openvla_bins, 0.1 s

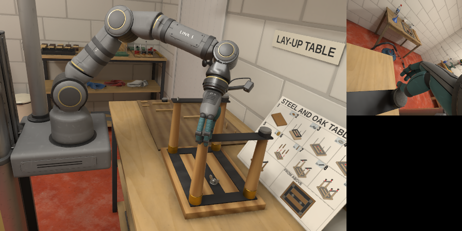R 85 54 671, -9 91 41, -44 33 -83, 17, tips 18 37 101, 22 68 105, 5 66 105. Base. Camera 571, 9 -91 -40

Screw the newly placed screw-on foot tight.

128 128 129 128 128 128 202 128 123 127 128 128 128 128 128 128 128 128 128
